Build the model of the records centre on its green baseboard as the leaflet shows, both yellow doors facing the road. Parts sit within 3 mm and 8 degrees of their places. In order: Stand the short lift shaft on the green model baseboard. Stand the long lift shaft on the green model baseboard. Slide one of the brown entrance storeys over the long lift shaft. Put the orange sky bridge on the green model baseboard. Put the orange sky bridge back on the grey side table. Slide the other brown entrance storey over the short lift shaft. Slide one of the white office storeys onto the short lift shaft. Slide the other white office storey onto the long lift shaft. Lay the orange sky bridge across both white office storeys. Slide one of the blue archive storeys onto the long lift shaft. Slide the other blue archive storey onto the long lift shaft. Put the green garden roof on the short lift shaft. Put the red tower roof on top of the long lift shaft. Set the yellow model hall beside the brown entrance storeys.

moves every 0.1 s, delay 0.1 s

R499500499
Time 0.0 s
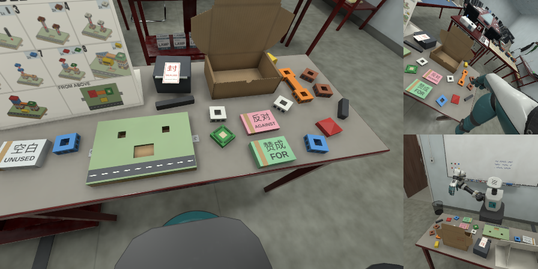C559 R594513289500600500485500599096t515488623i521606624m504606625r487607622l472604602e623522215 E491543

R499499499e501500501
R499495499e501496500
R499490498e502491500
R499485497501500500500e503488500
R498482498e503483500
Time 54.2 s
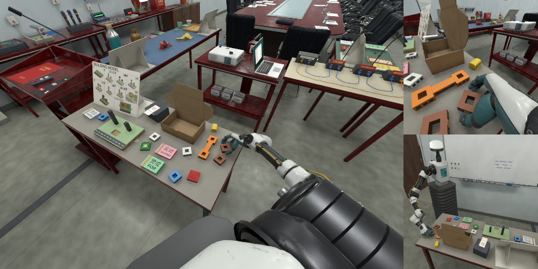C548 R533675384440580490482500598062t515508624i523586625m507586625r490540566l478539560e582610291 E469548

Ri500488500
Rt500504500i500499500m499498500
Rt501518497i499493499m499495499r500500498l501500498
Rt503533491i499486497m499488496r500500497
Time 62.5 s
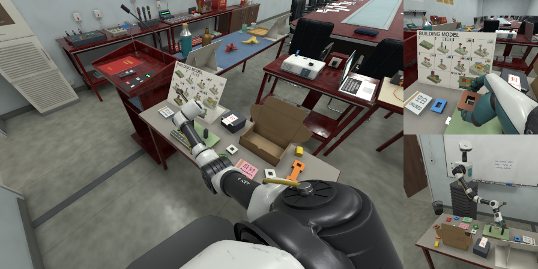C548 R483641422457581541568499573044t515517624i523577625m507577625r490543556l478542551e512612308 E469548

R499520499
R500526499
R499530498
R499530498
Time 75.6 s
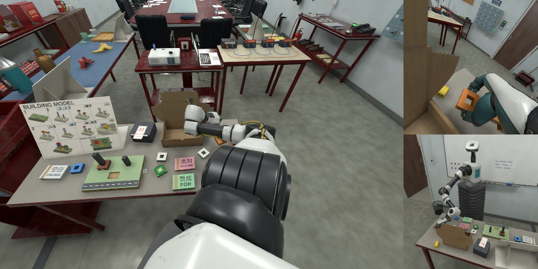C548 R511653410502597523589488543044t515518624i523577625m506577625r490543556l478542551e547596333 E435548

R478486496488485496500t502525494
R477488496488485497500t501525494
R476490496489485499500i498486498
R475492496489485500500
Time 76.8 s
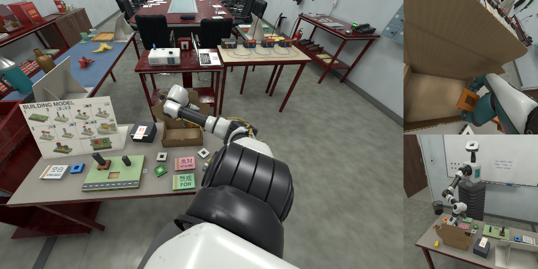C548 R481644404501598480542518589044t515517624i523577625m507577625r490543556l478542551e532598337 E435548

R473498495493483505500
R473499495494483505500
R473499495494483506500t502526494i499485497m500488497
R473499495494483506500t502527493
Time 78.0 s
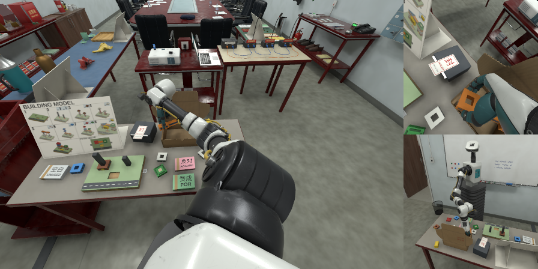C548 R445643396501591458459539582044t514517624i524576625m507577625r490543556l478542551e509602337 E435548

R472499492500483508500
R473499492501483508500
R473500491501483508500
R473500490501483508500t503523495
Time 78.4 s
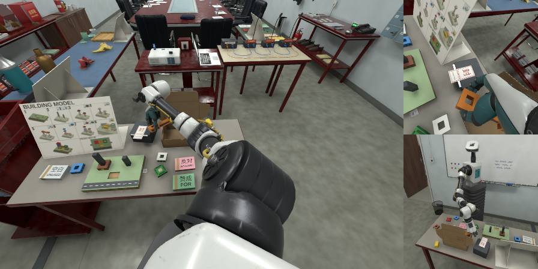C548 R433642393501591458435533568044t515517625i524577626m507577625r490543556l478542551e501601336 E435548

R473500489501483508500i498487498m499490497
R474500488502483508500
R474501487502483509500
R475501486502484508500
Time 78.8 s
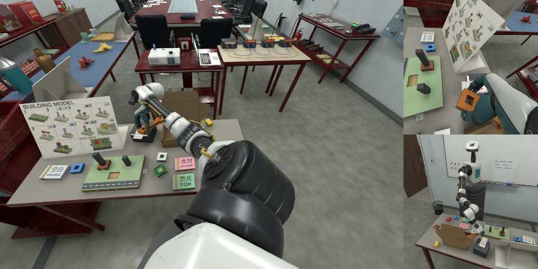C548 R422643389501591459416523550044t515517625i523577626m507577625r490543556l478542551e492600335 E435548

R475501484503483508500t503524494i499486497m499489496
R477501482503483508500
R479502480503483508500
R481503478502483508500t502528493i499485497m500488496
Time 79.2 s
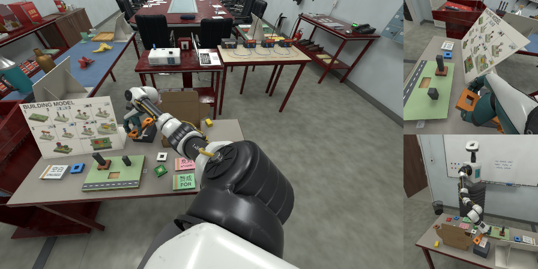C548 R411643382500593462404511527044t515517624i523576625m506576625r490543556l478542551e485598333 E435548

R483505475502483507500t502530492i499484497
R488504474501483505500m500487496
R491505473501484504500
R495504479501488503500t503529492
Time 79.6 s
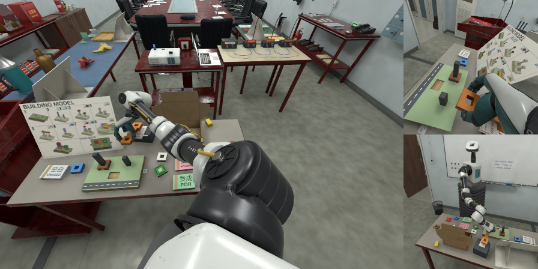C548 R405645374501593464400503505044t515517624i524576625m507576625r490543556l478542551e480598331 E435548

R497504485500492502500
R499501492500496501500t503527493i498485497m499488496
R500500496
Rt502526494m500489497
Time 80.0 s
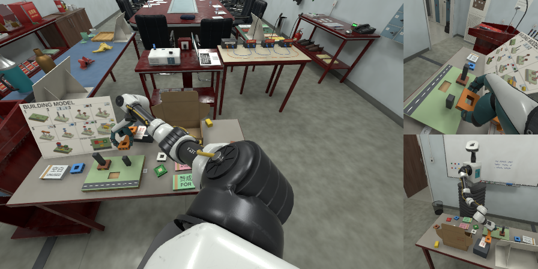C548 R404647367502593465400499492044t515517624i523576625m506576625r490543556l478542551e479599329 E435548

R500500498500500500500
Ri499486498
hold
hold
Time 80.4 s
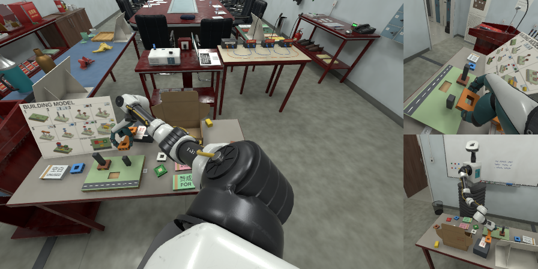C548 R404647367502593464400499492044t515517624i523577625m507577625r490543556l478542551e479600329 E435548

hold
R501500499
Rt502525495
R501499499
R501499499
hold
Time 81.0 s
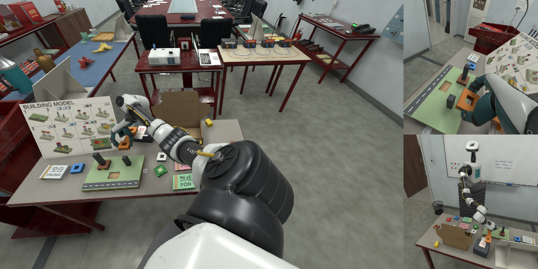C548 R404647367502593464400499492044t515517625i523577625m507577625r490543556l478542551e479600329 E435548

hold
R500500489504500500500t502524495i499487498m499490497
R501500479507500501500
R502501473509500502500
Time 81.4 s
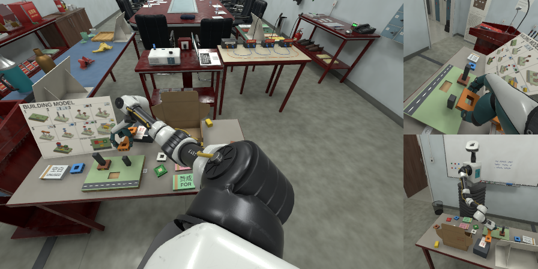C548 R404647364502595467400499492044t515517625i523577625m507577625r490543556l478542551e481602328 E435548

R502501474509500502500
R501503479508500501500
R500504486506500501500
R500505491504500501500
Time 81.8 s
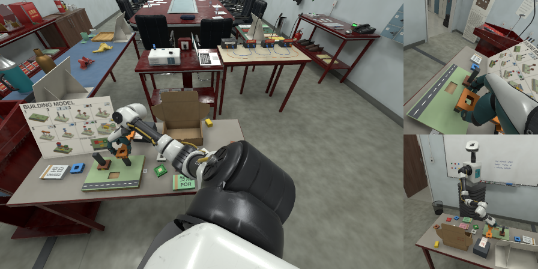C548 R404648356500598479400498492044t515517625i523577625m506577625r490543556l478542551e488613321 E435548

R501507495
R500508498
R500510499
R500514499
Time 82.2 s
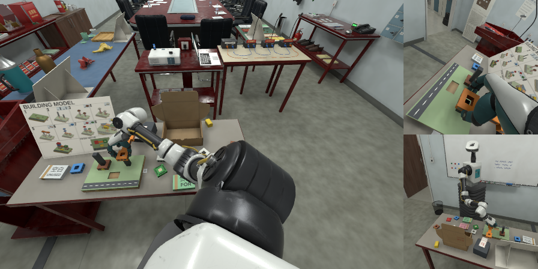C548 R404651354499598481400498492044t515517625i523577625m506577625r490543556l478542551e490615318 E435548

R501519499
R500525499
R500528499
R500527499
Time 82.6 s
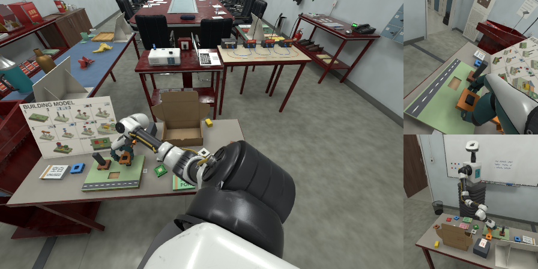C548 R404660354499598481400498492044t515517625i523577625m506577625r490543556l478542551e489616317 E435548

R501523499
R500515499
R500507499
hold
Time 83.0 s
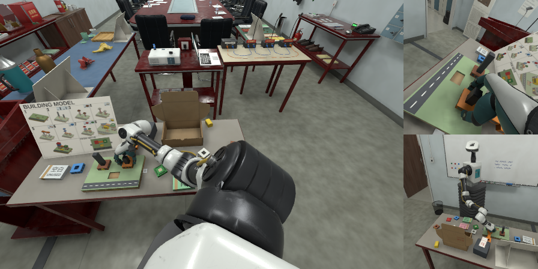C548 R405668354499598481400498492044t515517625i523577625m506577625r490543556l478542551e488616315 E435548

Rt501524495
hold
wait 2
R500501499500499500500t500518496i499490498m500492497
R500501499499499500500t500506499i500496499m500497499
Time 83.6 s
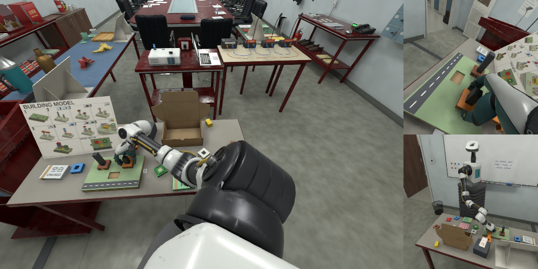C548 R405668354499598481400498492044t515517625i523577625m506577625r490543556l478542551e488616315 E435548

Rt500499500i500501500m500501500
Rt500497500i500503500m500503500
Rt500496500i500505500m500505500
Rt500492500i500509500m500508500r500498504l501498502
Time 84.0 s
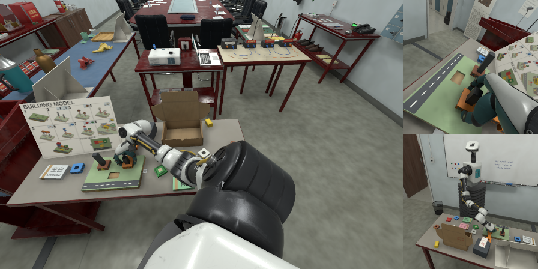C548 R405668354499598480400498491050t515514625i523579625m506579625r490543556l478542551e487616315 E435548

R500500499t500494500i500505500m500504500r500499503l500499503
Rt500497500i500501500r500498506l500498506
R500500500i500499500r500499504l500500504
R500500506t500501500l500500502
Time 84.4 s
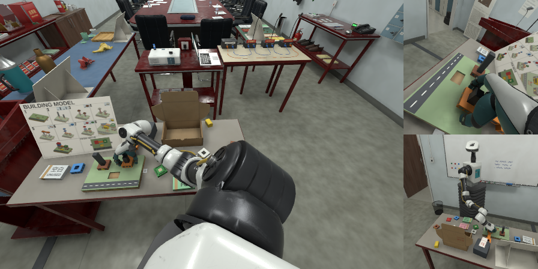C548 R405668354499598480400497491061t515508625i523585625m506584625r490541561l478540556e487616315 E435548

R499500512500501499500r500500502l500500502
R499500516r500500502
R498501517499500499500r500500502
R498501518r500500502l501500501
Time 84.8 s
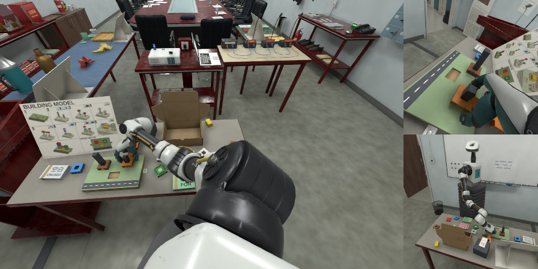C548 R404668360500598480400498492060t515509625i523585625m506584625r490540564l478540558e485613318 E435548

R498501518499500499500t500505500i500495500m500495500r500500502l501499501
R499502517t500510500
R499502515500500499500t500504500i500495500m500495500
R500501509t500504500i500495500m500495500
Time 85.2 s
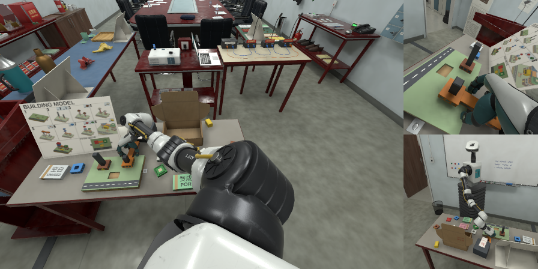C548 R404669367502598478400500492050t515515625i523580625m506580625r490540566l479539559e477604323 E435548

R500500504t500503500i500495500m500495500
Rt501509499r500500499
Rt500502500m500499500r499500500
Rt501510498i500494499m500495499r500500499l500500499
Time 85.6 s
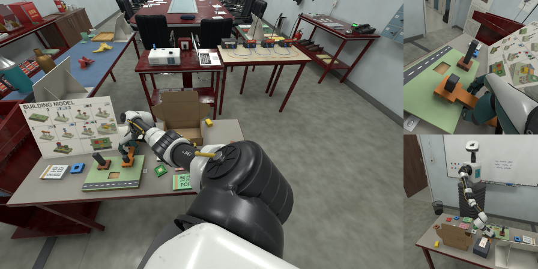C548 R404669370502598478400500492039t515521624i523575625m506575625r490540565l479539559e473599325 E435548

Rt500504500i500494500m500494500r500500501l500500501
Rt500509500i500489500m500489500l500500501
Rt500500501i500500501m500500501
Rt501514496i499494498m500495498r500500498l500501498
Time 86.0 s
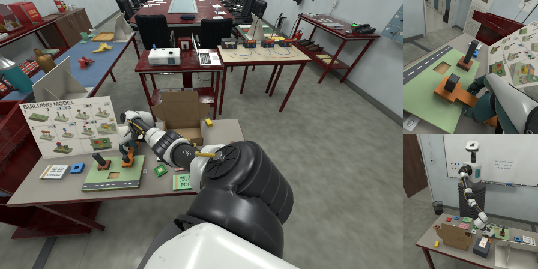C548 R404669370502598478400500492025t515527624i524567626m506567625r490540566l479539560e474599325 E435548

Rt503528490i498488496m499489495r500500497l501500497
Rt504535485i498483494m499483493r500500497l501500497
Rt504533485i498483494m499484493r500500497l501501497
Rt504534485i498480494m499482493r500500497l501500497
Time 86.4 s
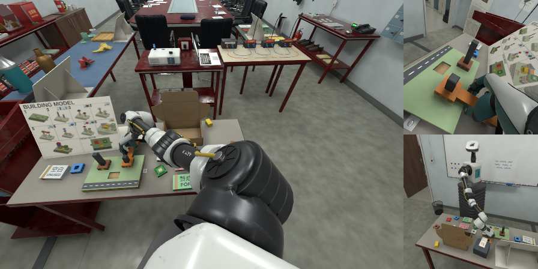C548 R404669370502598478400500491022t516530623i523567625m506567625r490540563l479539557e474600325 E435548

Rr500500497l500500498
Rr500500497l500500498
R500500499t504535484l500500498
Rt504534485i498482494r500501497l500501498
